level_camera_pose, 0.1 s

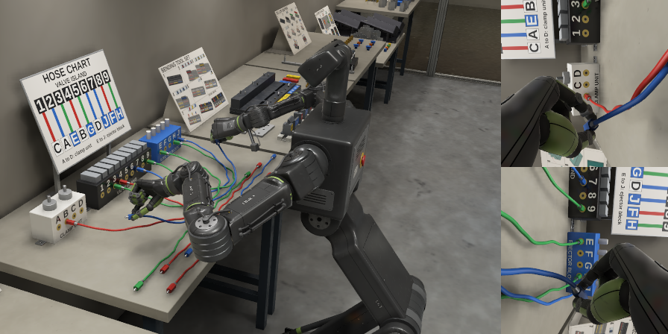R -83 844 1995, -25 68 69, -96 -7 -28, 2, tips 13 34 124, 16 57 126, 7 45 63, -10 43 56, -22 41 51. L -292 847 1441, -61 69 -39, 58 7 -81, 0, tips 12 -35 124, 24 -55 126, 7 -45 63, -10 -43 56, -22 -42 51. Base. Camera 1804, 2 43 90, 100 -5 0
R479711749475568569404493472002t500500500i500500500m500500500r500500500l500500500 L427712610439569461558507419000t500500500i500500500m500500500r500500500l500500500 B500500500

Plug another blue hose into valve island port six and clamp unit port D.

R471708742465567565410494457000t504522492i504480491m500499501l501500500 L423709614433569472544506410000t505479492i496522490l501500500
